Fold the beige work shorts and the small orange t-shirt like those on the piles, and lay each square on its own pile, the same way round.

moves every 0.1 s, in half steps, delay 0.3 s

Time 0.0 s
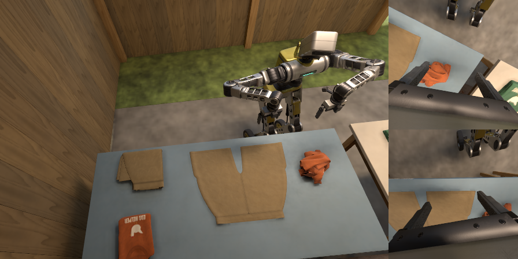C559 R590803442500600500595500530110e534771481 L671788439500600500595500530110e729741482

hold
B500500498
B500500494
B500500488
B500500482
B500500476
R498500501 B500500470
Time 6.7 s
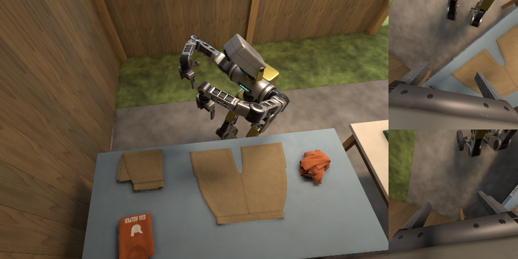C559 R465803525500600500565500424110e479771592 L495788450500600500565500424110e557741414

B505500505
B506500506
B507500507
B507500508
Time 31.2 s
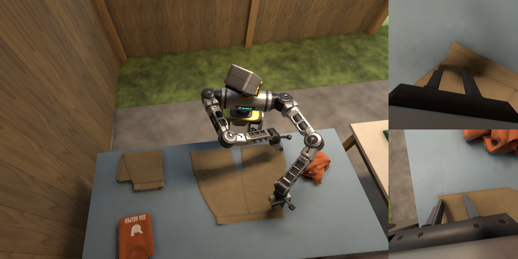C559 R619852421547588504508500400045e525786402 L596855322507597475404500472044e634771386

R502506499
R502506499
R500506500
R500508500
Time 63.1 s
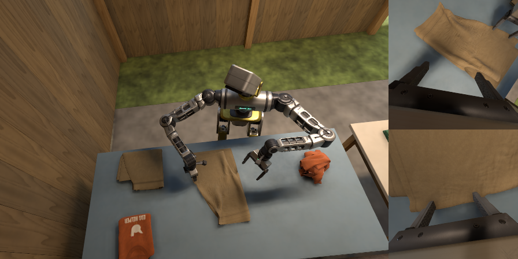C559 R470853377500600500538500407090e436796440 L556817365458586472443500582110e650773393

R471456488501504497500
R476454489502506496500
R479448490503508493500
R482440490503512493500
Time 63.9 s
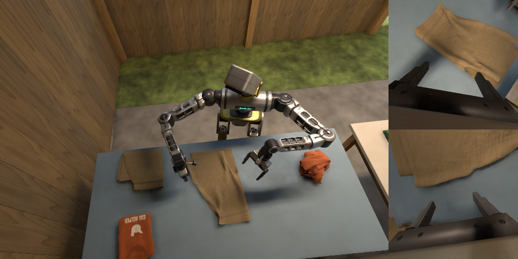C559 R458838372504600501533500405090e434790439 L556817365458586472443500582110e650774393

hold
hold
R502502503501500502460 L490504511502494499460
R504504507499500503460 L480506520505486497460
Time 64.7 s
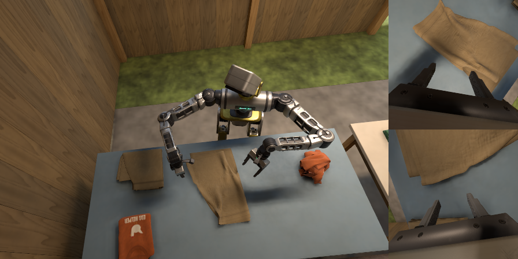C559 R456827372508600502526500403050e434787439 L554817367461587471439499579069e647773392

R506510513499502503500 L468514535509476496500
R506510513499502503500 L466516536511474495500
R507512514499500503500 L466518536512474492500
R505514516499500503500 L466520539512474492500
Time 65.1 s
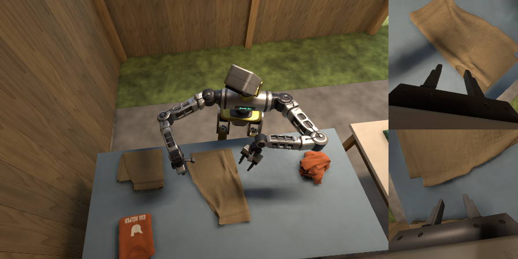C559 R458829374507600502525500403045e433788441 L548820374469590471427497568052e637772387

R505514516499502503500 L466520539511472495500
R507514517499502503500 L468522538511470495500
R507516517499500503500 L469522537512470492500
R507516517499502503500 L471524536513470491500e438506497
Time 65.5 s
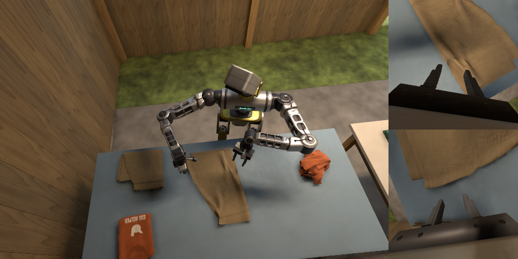C559 R459832377505600501525500403045e432788444 L541823382478594473416496554052e623772383

R507516517499502503500 L471524536514468493500e441508501
R508518519499500503500 L471524533513468494500e445514503
R508520519499500503500 L473526532511470495500e448516505
R506518520499502503500 L475528531511472495500
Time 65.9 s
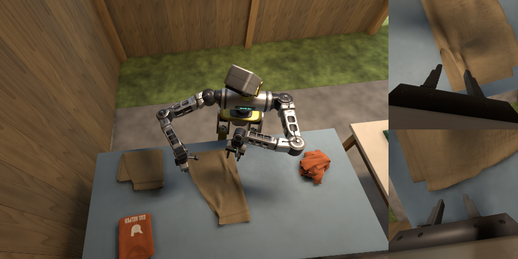C559 R460835381502600501523500403045e431789447 L534829391490597479405497531052e608773382

R506520520 L477528530511474498500
R507522522 L475530531510476501500
R508522523 L477530530508478502500
R508522523 L477530527508480502500
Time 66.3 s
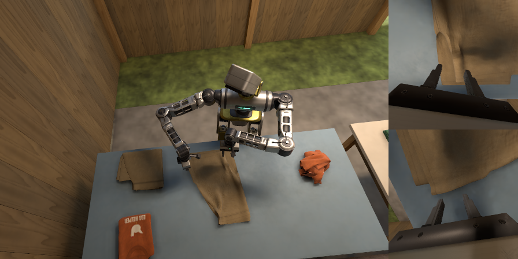C559 R462839385500600500522500403045e430789450 L528835398499599486400500507052e597777383

R506522520 L481530522508480502500
R504520517 L486530519508480502500
R503520512 L492528513508480502500
R502520506 L496526508507484500500
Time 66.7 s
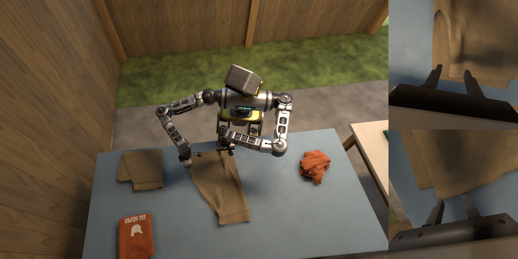C559 R464844390500600500522500403045e429789453 L523840404500600492400500492052e590782385

R501518502 L497524502503492501500
R500518500 L498522501
R500516500 L500520500
R500514500 L500518500
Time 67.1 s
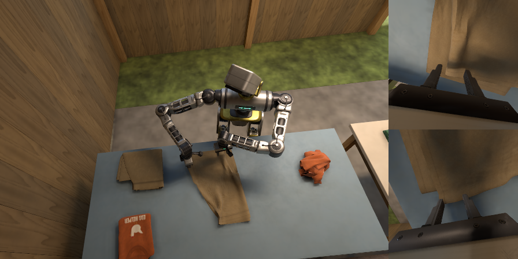C559 R464849393500600500522500403045e429790455 L520848408500600500403500475052e589787386

R500512500 L500516500
R500510500 L500512500
R500506500 L502506499
hold
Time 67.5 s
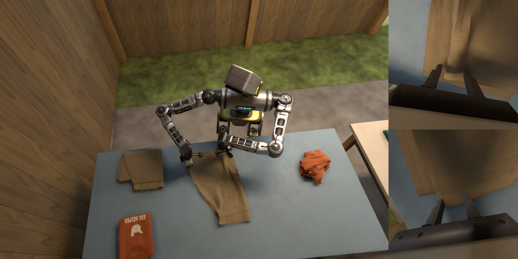C559 R464853393500600500522500402045e429791455 L520852408500600500403500475052e588790386

L500502500
hold
hold
hold
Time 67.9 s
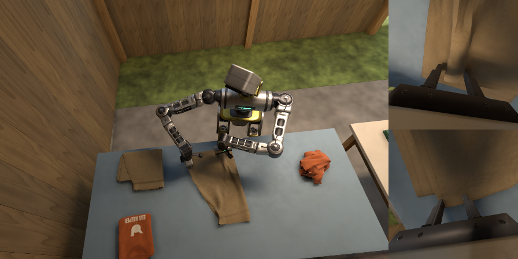C559 R464854393500600500522500403045e429791455 L520854408500600499403500475052e589790387

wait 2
R500502500
R500504500
R500506500
R500506500
R500506500
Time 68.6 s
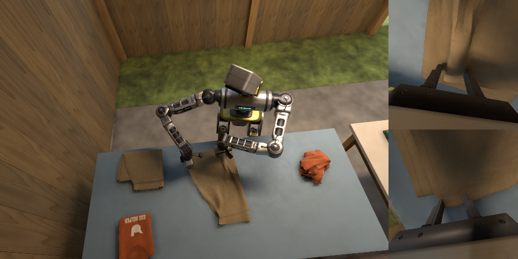C559 R464854393500600500522500402045e429791455 L520854408500600499403500475052e588791387

R500506500
R500506500
R500508500
R500508500
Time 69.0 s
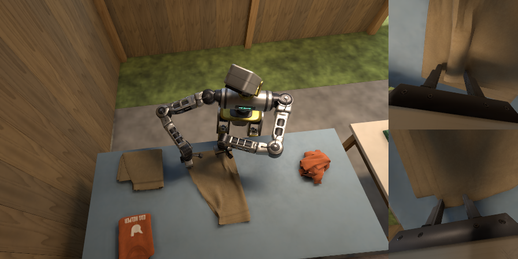C559 R464855393500600500522500402045e429792455 L520854408500600499403500475052e588791387

R500500500
hold
hold
hold
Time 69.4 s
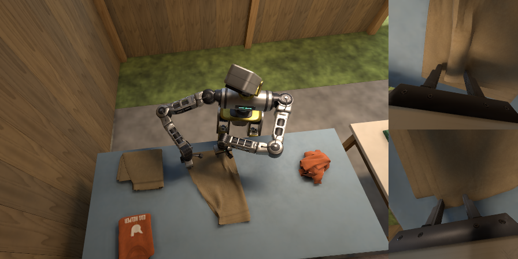C559 R464856393500600500522500402045e429792455 L520854408500600499403500475052e588790387

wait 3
R500502500
R500504500
hold
hold
R500504500
hold
hold
R500504500500500500490
R500504500500500500490
R500504500500500500490
hold
R500504500500500500497
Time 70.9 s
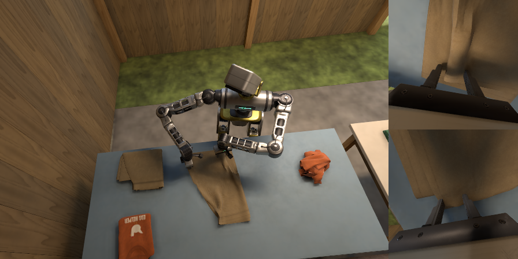C559 R464856393500600500522500402035e429792455 L520854408500600499403500475052e589791387

hold
hold
hold
hold
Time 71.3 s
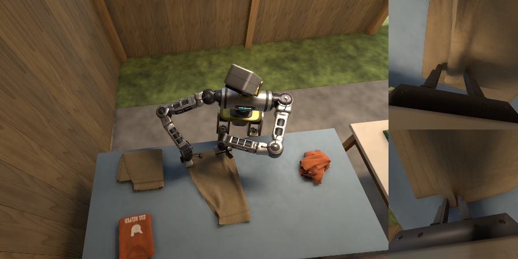C559 R464856393500600500522500402022e429792455 L520854408500600499403500475052e588791387

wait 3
R500504500500500500490
R500504500500500500490
R500504500500500500494
R500504500500500500494
hold
R500506500
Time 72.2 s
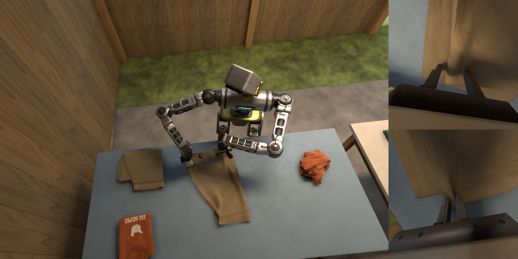C559 R464855393499600500522500402006e429792455 L520854408500600499403500475052e589791387

hold
R500504500
hold
hold
hold
hold
hold
R500506500
hold
R500504500
hold
hold
hold
R500506500
hold
R500504500
hold
hold
hold
R500506500
hold
hold
R500504500
hold
hold
hold
R500506500
hold
R500504500
hold
hold
hold
hold
hold
R500506500
hold
R500504500
hold
hold
hold
hold
R500506500
hold
R500504500
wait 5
R500506500
hold
hold
hold
L500500500500500500496
hold
hold
L499500498500500500496
hold
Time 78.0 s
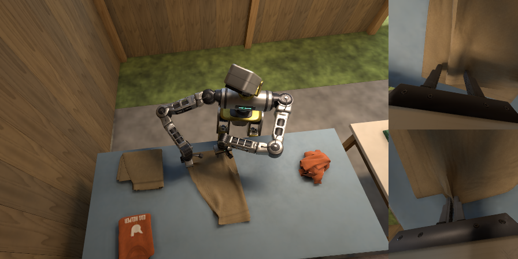C559 R465855393499600500522500402006e429792455 L520854408500600499403500475048e589790387

L500500500500500500496
hold
L500500500500500500496
hold
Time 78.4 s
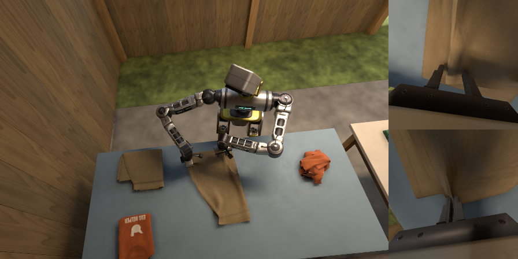C559 R465855393499600500522500402006e429792455 L520854408500600499403500475040e589790387

L499502498500500500496
hold
L500500500500500500496
hold
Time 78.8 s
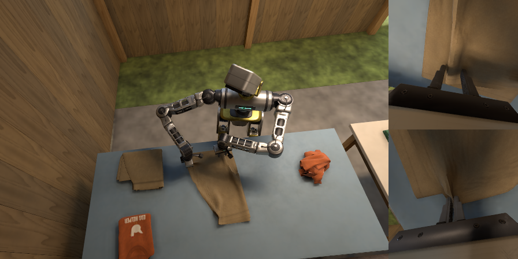C559 R465855393499600500522500402006e429792455 L520854408500600499403500475032e589790387

L500500500500500500496
hold
L499500498500500500496
hold
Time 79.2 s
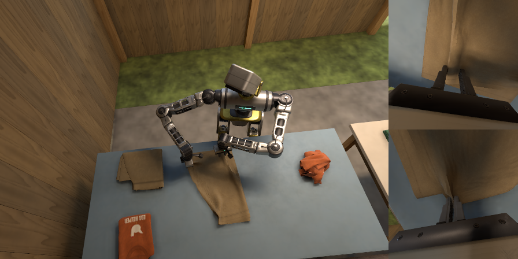C559 R465855393499600500522500402006e429792455 L520854408500600499403500475024e589790387

L500500500500500500496
hold
L500502500500500500496
hold
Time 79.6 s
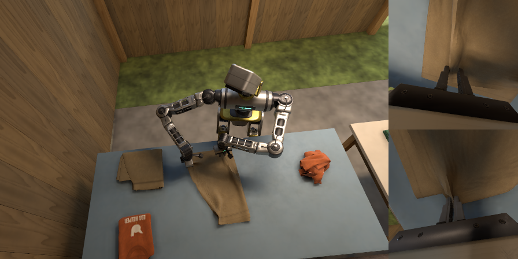C559 R465855393499600500522500402006e429792455 L520854408500600499403500475016e589790387

L499500498502500499497
hold
L498500501500500500497
hold
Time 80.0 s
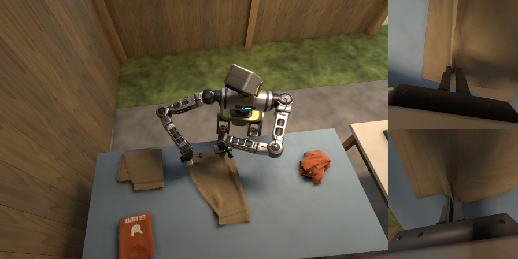C559 R465855393499600500522500402006e429792455 L520854408500600499403500475009e589791387

L500500500500500500497
hold
hold
L500502500500500500506
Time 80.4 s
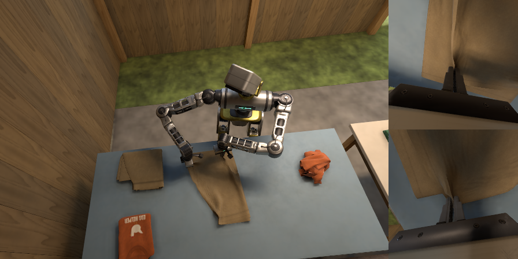C559 R465855393499600500522500402006e429792455 L520854408500600500403500475002e588791387

hold
hold
L499500498
hold
hold
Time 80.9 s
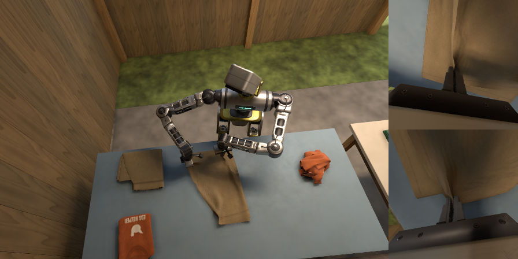C559 R465855393499600500522500402006e429792455 L520854408500600500403500475002e589791387

hold
L500500500
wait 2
R501500502 L500496500
R502494503502502499500 L503492501500502500500
R502488506501504497500 L507490503500504500500
R503484508 L508490504500504500500
R504488509500504500500 L508494504500504500500
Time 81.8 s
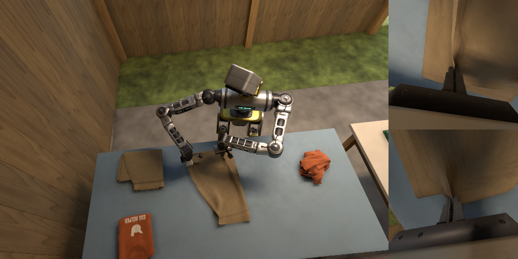C559 R465855393499600500522500402005e429792455 L520853408500600500403500475002e589790387

R507492510500504500500 L509496503502504499500
R508496512500504500500 L512498507502504499500
R507500514500506500500 L513500508500504500500
R508502516500506500500 L514502507500506500500
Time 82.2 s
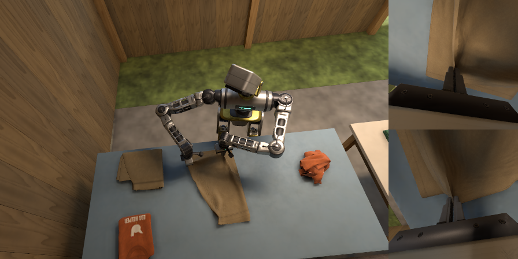C559 R466852395500600500519500402005e429791456 L522852409500600500402500478002e590789386

R511502517500504500500 L514502507500506500500
R512502518500504500500 L517502508500504500500
R512502518500504500500 L518502510500504500500
R514504517502504499500 L515502509500504500500
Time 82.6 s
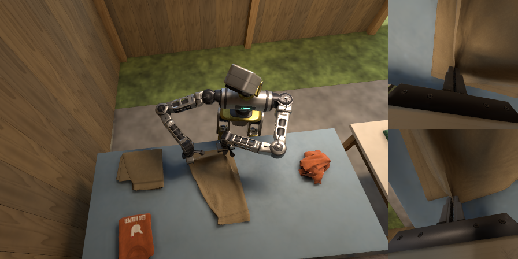C559 R468852398500600500515500401005e428790458 L525852410500600500402500482002e592789385

R514506517502504499500 L515502509501504497500
R511506517500504500500 L514504507501504497500
R509504513 L512504507500504500500
R504502507500502500500
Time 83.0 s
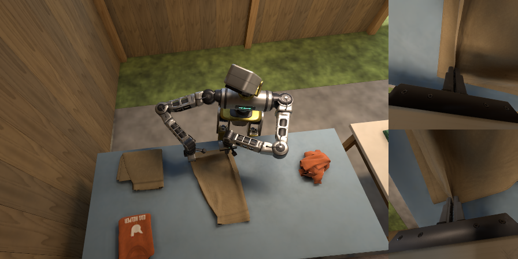C559 R470852402501600500513500401005e428790460 L528852412500600500401499484002e595789385

hold
L501500502
R500500500
R500500500500500500540 L500500500500500500540
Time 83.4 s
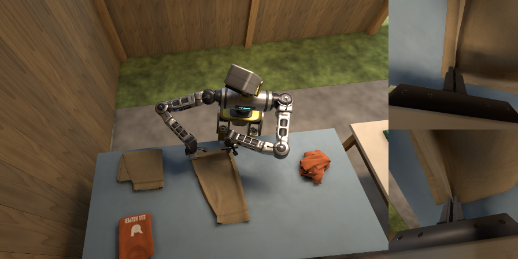C559 R472853404501600500510500401005e428789461 L530853413500600500401500487002e596789384

R500504500500500500540 L502502499500500500540
R500506500500500500540 L503504501500500500540
R500506500498500501525 L503504501500500500522
hold
R500500500
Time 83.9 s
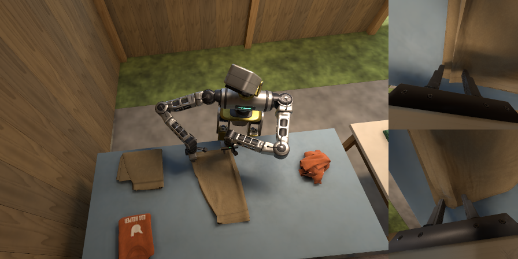C559 R472854404501600500510500401045e428790461 L531853413500600500401500487053e596790384

R500498500 L502496499
R500494500 L502492499500502500500
R502492499502500499500 L502490499500506500500
R501486497 L502482496500510500500
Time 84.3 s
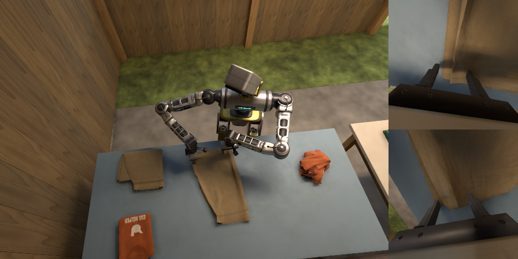C559 R472854404500600500510500401065e428790461 L531853414500600500401500487065e596790384

R499478496501502497500 L502472492500512500500
R499470496499502496500 L502464489500512500500
R500468493499502496500 L503462486500514500500
R502470492 L503466486500514500500
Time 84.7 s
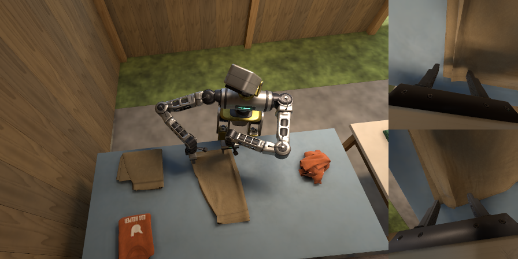C559 R472852404501600500510500400065e428789461 L532850413500600500400500492065e597788384

R502474492502500496500 L502470484500514500500
R502478489501500494500 L502476482498520501500
R502484489501500494500 L504484481497524502500
R506486487501500494500 L504488481497528502500
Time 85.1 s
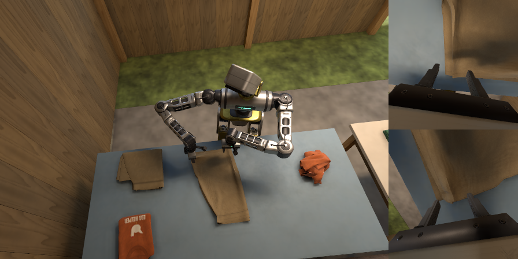C559 R472845402504600500509500400065e428788461 L532842410500600500400500503065e599784383

R508486483501500494500 L503488479497530502500
R508488480499500496500 L502488474494530502500
R509490477499500496500 L502488474494530502500
R508490476500500493500 L502490474495530503500
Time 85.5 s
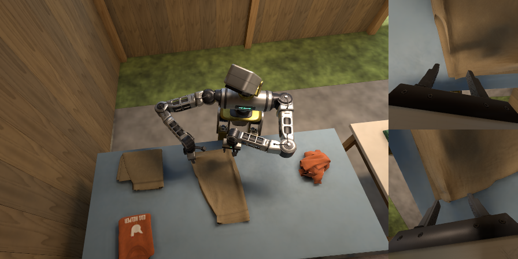C559 R473841400508600501509500400065e428787459 L533838406498600498402499522065e601781383

R510490475500500493500 L504492473497530502500
R511490473501500494500 L505492471496530501500
R513492472501500494500 L503492472494532502500
R512494471501500494500 L502494470495530503500
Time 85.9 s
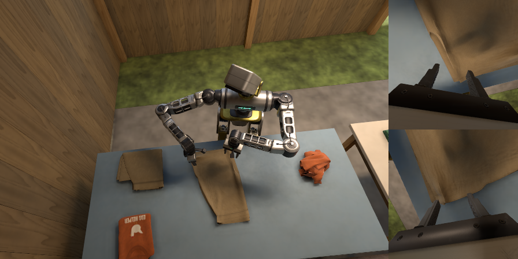C559 R475839395512599501509500400065e429789455 L533836401496600495409498541065e605778382

R510494472499500496500 L504496469495530503500
R511496473498500494500 L502498470495530503500
R512498475500500493500 L501498473495530503500
R511500473 L502500474497530502500
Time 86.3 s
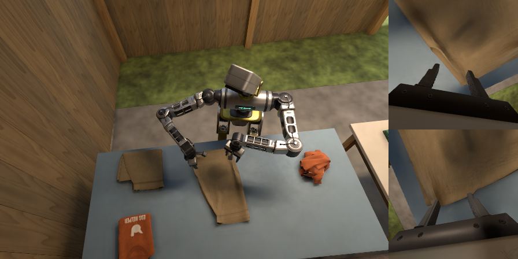C559 R478837388517599502509501400065e431790449 L534834393492599492423499564065e608777382

R511500473 L501502473497528502500
R510500475 L501504473499528503500
R510502475 L502504474499528503500
R510502475 L502504474498528504500
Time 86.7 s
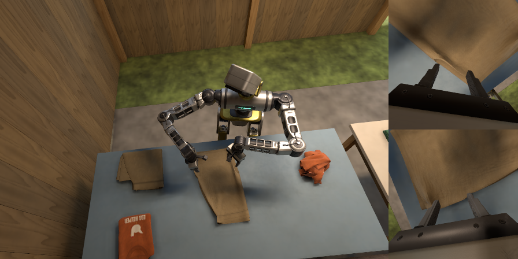C559 R480837382521598502509500400065e433792444 L534834387488599491440500580065e612777382

R510502475 L501506473498528504500
R510504475 L501508473499528503500
R511504476 L502510474499526503500
R511504476 L501510476498526504500
